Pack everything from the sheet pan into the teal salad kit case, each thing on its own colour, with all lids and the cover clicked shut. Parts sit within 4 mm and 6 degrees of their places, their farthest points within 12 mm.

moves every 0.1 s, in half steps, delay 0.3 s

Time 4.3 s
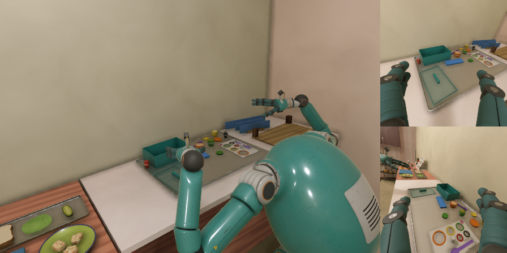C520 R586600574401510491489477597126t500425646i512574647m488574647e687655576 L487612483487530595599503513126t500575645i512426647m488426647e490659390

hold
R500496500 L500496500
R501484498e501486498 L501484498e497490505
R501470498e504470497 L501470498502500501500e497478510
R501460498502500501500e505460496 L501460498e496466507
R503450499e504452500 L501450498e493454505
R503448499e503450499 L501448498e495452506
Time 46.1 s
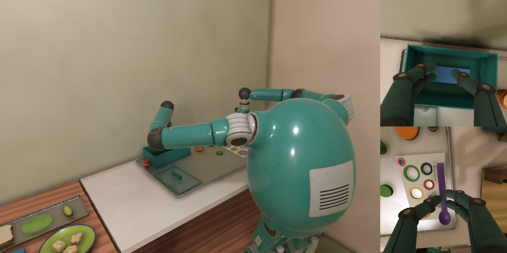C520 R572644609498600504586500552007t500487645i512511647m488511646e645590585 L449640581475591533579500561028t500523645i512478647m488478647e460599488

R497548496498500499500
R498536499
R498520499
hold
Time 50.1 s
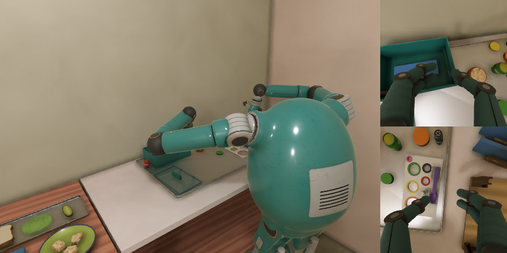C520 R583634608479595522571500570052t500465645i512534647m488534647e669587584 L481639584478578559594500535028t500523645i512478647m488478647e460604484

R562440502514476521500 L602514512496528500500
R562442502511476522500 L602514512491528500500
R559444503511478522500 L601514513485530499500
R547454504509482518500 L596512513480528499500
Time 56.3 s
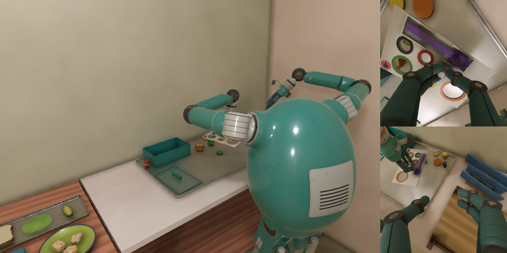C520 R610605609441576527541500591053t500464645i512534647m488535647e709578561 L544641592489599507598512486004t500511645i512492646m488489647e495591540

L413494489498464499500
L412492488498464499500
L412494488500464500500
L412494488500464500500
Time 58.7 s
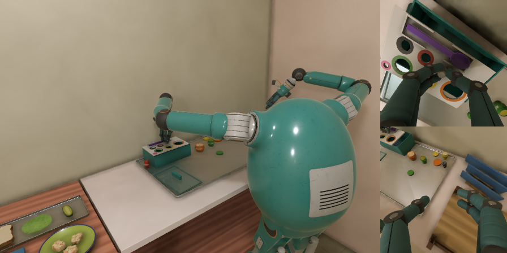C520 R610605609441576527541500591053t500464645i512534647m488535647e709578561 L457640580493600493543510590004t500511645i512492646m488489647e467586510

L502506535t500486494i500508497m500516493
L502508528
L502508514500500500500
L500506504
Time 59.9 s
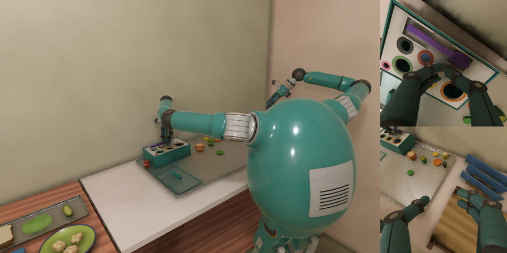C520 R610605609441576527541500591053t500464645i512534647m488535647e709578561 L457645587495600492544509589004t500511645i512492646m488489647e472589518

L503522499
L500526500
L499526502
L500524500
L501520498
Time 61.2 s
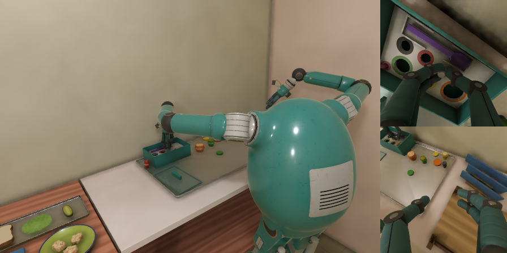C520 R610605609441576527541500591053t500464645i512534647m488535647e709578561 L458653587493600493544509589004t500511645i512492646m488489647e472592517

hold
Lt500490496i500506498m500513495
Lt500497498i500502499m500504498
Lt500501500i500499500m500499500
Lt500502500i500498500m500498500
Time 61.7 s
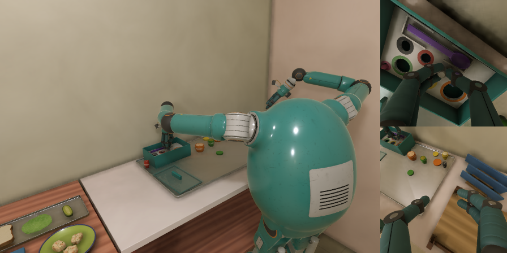C520 R610605609441576527541500591053t500464645i512534647m488535647e709578561 L457653587493600493544509589005t500512645i512492646m488489647e471592517

Lt500503500i500496500m500497500
Lt500504500i500495500m500496500
Lt500508500i500489500m500492499
Lt500506500i500491500
Li500494500m500496500
Lt500501500i500498500m500499500
L500498500
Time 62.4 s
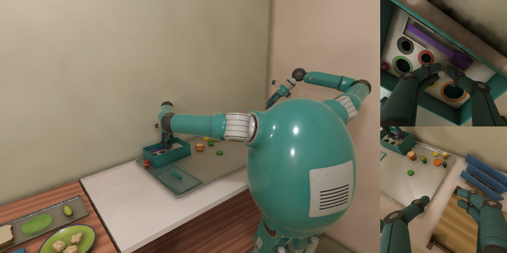C520 R610605609441576527541500591053t500464645i512534647m488535647e709578561 L457653587493600493544509589015t500517646i512486646m488484647e471592517

L500484500
L497470496500502500500
L493466492503514504500
L489472486505526507500t500504500i500496500m500496500
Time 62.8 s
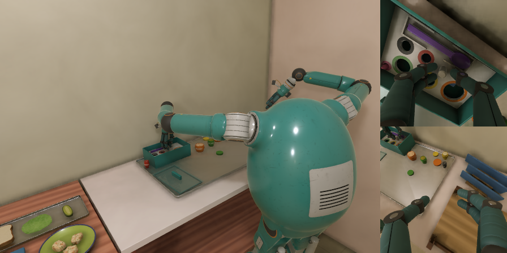C520 R610605609441576527541500591053t500464645i512534647m488535647e709578561 L457653587493600493544509589024t500521646i512480646m488480647e471592517

L485478481507532508500t500508500i500492500m500492500
L484484478508534506500t500507500m500493500
L482488477508536506500
L481490477508536506500
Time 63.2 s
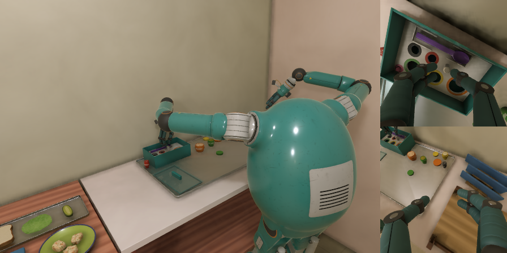C520 R610605609441576527541500591053t500464645i512534647m488535647e709578561 L455646585489599497555509583027t500523646i512479646m488479647e469589513

L480492474509536505500
L478494473510538503500
L478496473508538502500
L480496474506536501500
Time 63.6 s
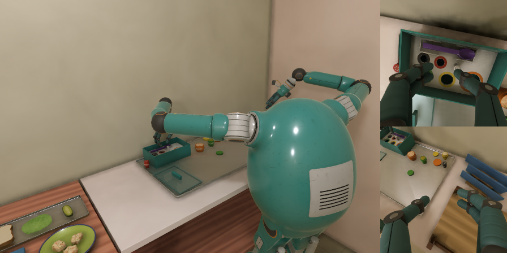C520 R610605609441576527541500591053t500464645i512534647m488535647e709578561 L451643580485599507575507566039t500528646i512473646m488473647e463586503

L479496476506536501500
L477496475504538500500
L477496475503538499500
L475496474503538499500
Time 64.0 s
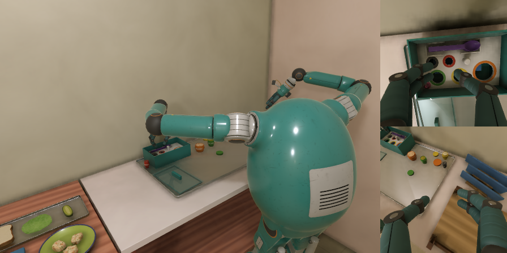C520 R610605609441576527541500591053t500464645i512534647m488535647e709578561 L446642575487598517590505543039t500528646i512472646m488473647e459584492

L475494474503538499500
L477494475501538498500
L478496473499538497500
L477496475499538497500
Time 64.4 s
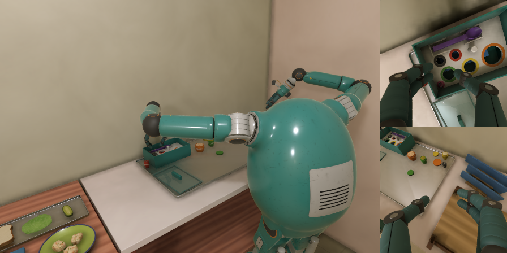C520 R610605609441576527541500591053t500464645i512534647m488535647e709578561 L441641569493597522599504515039t500528646i512472646m488473647e458582483

L477498475498538499500
L479498476497538501500
L479500476496538500500
L478502477496538500500
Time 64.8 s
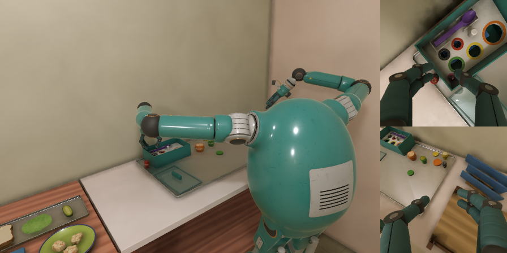C520 R610605609441576527541500591053t500464645i512534647m488535647e709578561 L437640563501597523599502486039t500528646i512472646m488473647e457580479

L480510478493538501500
L481516479492536503500
L486520484492536503500
L488524487494534504500
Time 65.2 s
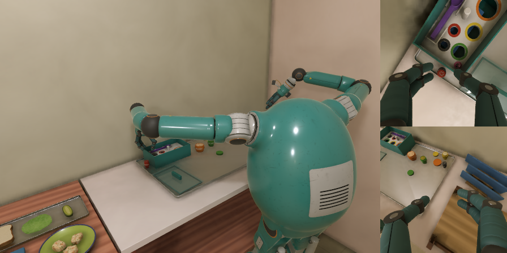C520 R610605609441576527541500591053t500464645i512534647m488535647e709578561 L432641558507598519591501459039t500528646i512472646m488473647e457581478

L492530494496522503500
L496532495497508501500
L499520497
hold
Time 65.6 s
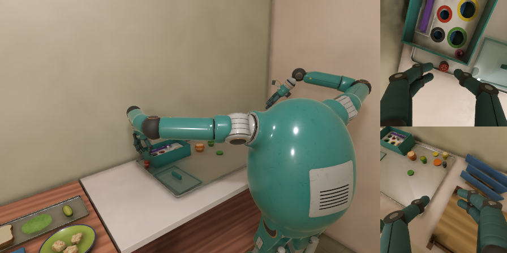C520 R610605609441576527541500591053t500464645i512534647m488535647e709578561 L429646555510599511578500437039t500528646i512472646m488473647e457584481

hold
L503516499499500502500
L504532497
L504540497499500502500
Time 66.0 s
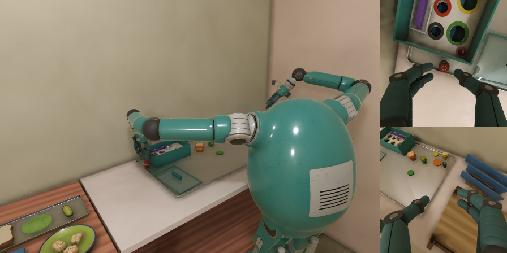C520 R610605609441576527541500591053t500464645i512534647m488535647e709578561 L429649554510599510577499436039t500528646i512472646m488473647e457585482

L500538500t500495500i500504500m500504500
L500530500t500488500i500512500m500512500
L500520500t500488500m500512500
Lt500498500i500501500m500501500
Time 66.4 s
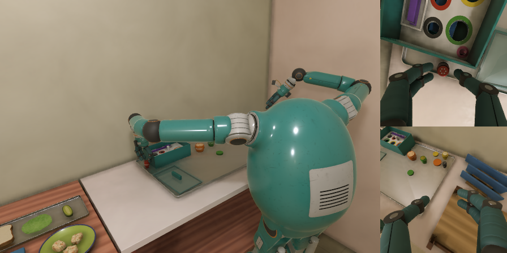C520 R610605609441576527541500591053t500464645i512534647m488535647e709578561 L430656554509599510576500436039t500528646i512472646m488473647e457587482

L500504500t500496498i500502499m500502499
Lt500493497i500504498m500504498
Lt500491497i500507498m500507498
hold
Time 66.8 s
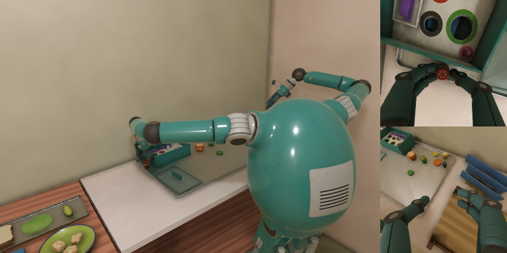C520 R610605609441576527541500591053t500464645i512534647m488535647e709578561 L430659554508599510576500436023t500520646i512480647m488480647e458589482

Li500507498
Lm500506498
hold
L500496500
L500484500
L500466500
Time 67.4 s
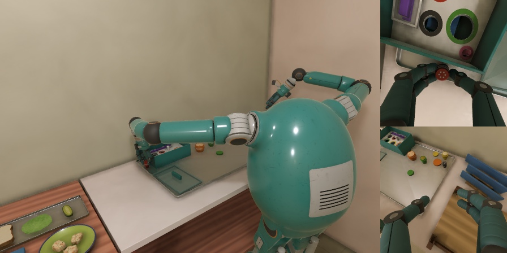C520 R610605609441576527541500591053t500464645i512534647m488535647e709578561 L430659554508599510576500436020t500518645i512481646m488482646e458590482

L501442503500496500500
L503426504500490500500
L506428505500478500500
L510440512498468499500
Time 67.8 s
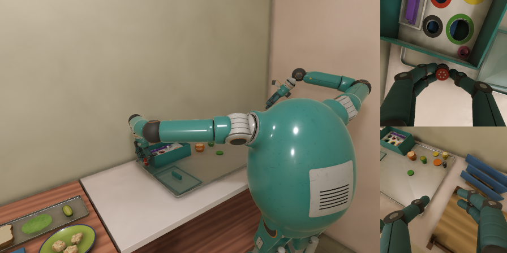C520 R610605609441576527541500591053t500464645i512534647m488535647e709578561 L429654554508599510577500436020t500518645i512481646m488482646e457588482

L518452523497464501500
L524466532499464502500
L529484540500466500500
L534500544500464500500
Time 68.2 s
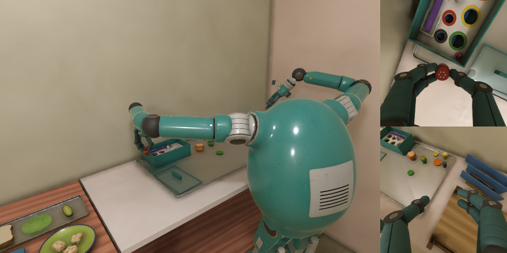C520 R610605609441576527541500591053t500464645i512534647m488535647e709578561 L431640556506599511587500451020t500518645i512481646m488482646e457582481

L534512544500464500500
L534520544500464500500
L534522544498462499500
L533524541498462499500
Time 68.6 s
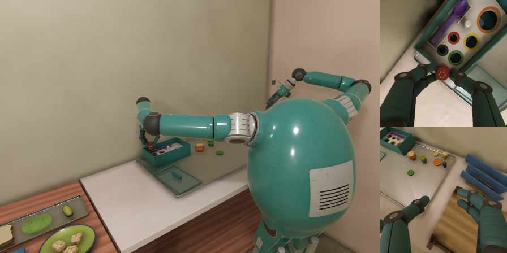C520 R610605609441576527541500591053t500464645i512534647m488535647e709578561 L438637565502599512597501477020t500518645i512481646m488482646e458582486

L531522541500464500500
L530522538499468502500
L521516529499476502500
L513510518500484500500
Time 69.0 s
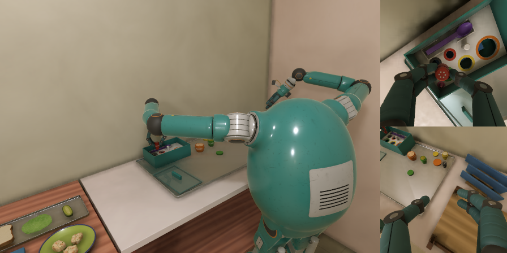C520 R610605609441576527541500591053t500464645i512534647m488535647e709578561 L445642574499599511600500504020t500518645i512481646m488482646e460585494

L507506508
L502502501500498500500
hold
hold
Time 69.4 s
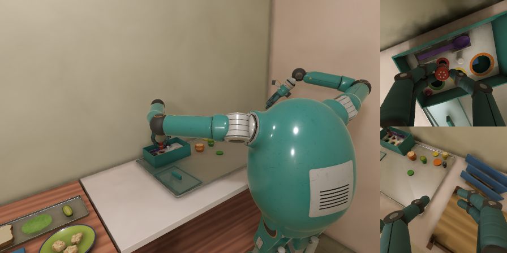C520 R610605609441576527541500591053t500464645i512534647m488535647e709578561 L449645580497599510598501520020t500518645i512481646m488482646e462588500

L497508501501498498500
L496516500
L497518501
L500518500
L500520500
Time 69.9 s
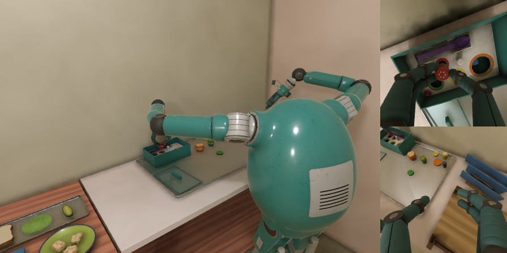C520 R610605609441576527541500591053t500464645i512534647m488535647e709578561 L449646580497599510598501521020t500518645i512481646m488482646e462588500

L500522500
L500522500
L500520500
hold
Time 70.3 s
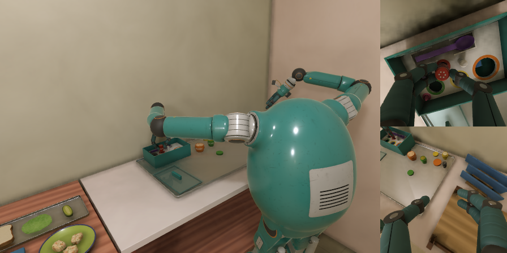C520 R610605609441576527541500591053t500464645i512534647m488535647e709578561 L448650580497599510598500522020t500518645i512481646m488482646e462590500

L500502500
hold
hold
Lt500497499i500503499m500503499
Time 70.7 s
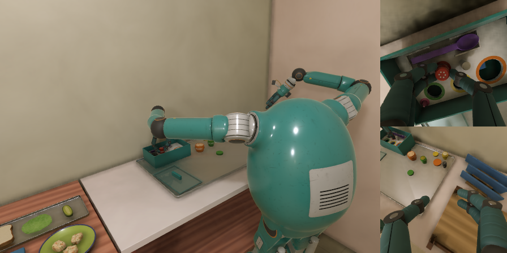C520 R610605609441576527541500591053t500464645i512534647m488535647e709578561 L448654580497599510598500522020t500518645i512481646m488482646e462592500

Lt500500499i500501500m500501500
Lt500502500i500498500m500498500
Lt500502500i500497500m500497500
Lt500503500i500496500m500496500
hold
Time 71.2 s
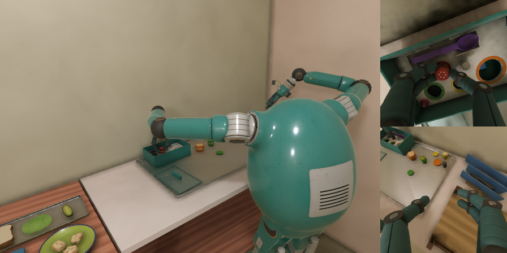C520 R610605609441576527541500591053t500464645i512534647m488535647e709578561 L448654580497599510598500522021t500519645i512481646m488482646e462592500

Lt500503500i500499500m500497500
Lt500503500i500499500
L500492500
L500478500
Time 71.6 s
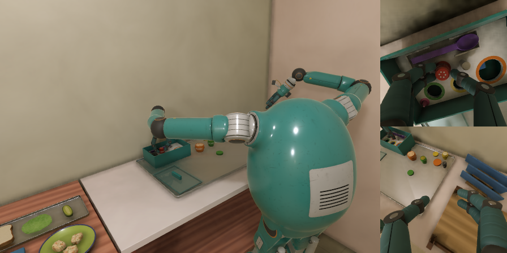C520 R610605609441576527541500591053t500464645i512534647m488535647e709578561 L448654580497599510598500522028t500522645i512477646m488478646e462592500

L507460504504500500500
L518446509513500502500
L537446519521500504500t500504500i500496500m500496500
L561456531529500506500
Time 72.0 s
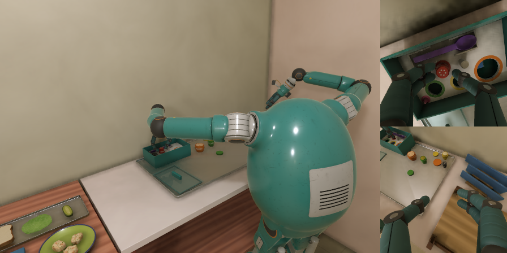C520 R610605609441576527541500591053t500464645i512534647m488535647e709578561 L448650580497599511598500522032t500525645i512476646m488476646e462591500

L576474541532500507500
L586490546532500507500
L590500548531500505500
L592506549529500504500e507516517
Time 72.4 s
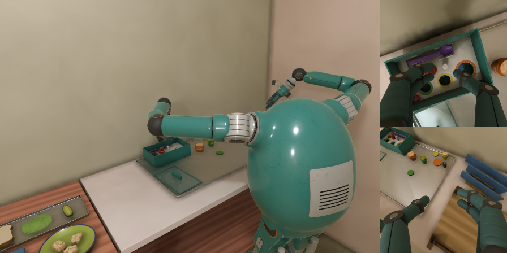C520 R610605609441576527541500591053t500464645i512534647m488535647e709578561 L458640585493596528598500522038t500528645i512473646m488473646e460586495

L592510549527500505500
L591512551524500506500
L589516550521500504500
L589512550519500503500
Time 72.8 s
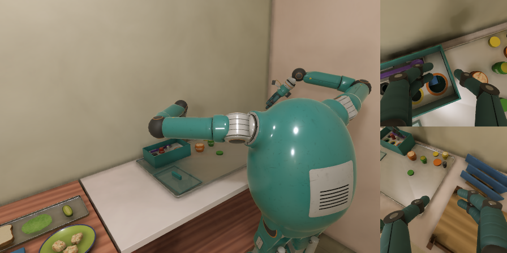C520 R610605609441576527541500591053t500464645i512534647m488535647e709578561 L478640597489586549598500522039t500529645i512472646m488473646e461589496

L589512550513500502500
L589510550
L588510552
L588512552
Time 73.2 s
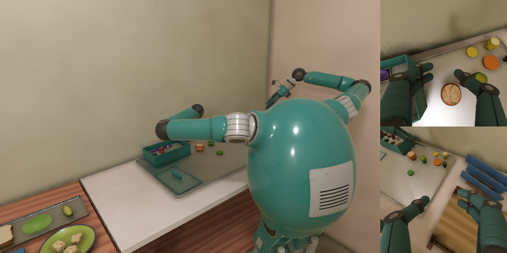C520 R610605609441576527541500591053t500464645i512534647m488535647e709578561 L498643608486578561598500522040t500529645i512472646m488473646e466596506

L589512550
L589512550
L589510550
L589510550
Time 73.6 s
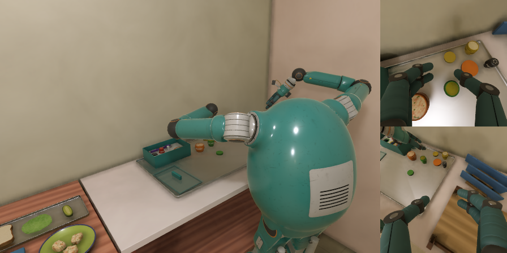C520 R610605609441576527541500591053t500464645i512534647m488535647e709578561 L517645619486577562597500522040t500529645i512472646m488473646e477602522

L589510550
L583510549
L569508540
L549506527
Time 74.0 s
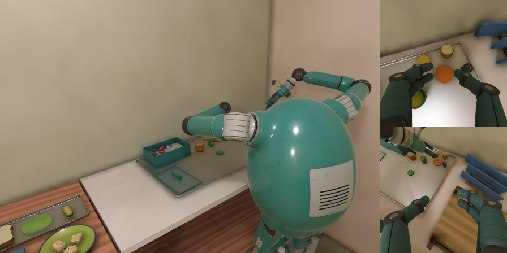C520 R610605609441576527541500591053t500464645i512534647m488535647e709578561 L536647630486577562597500522040t500529645i512472646m488473646e494604536

L525504513
L509502505
hold
L500500500
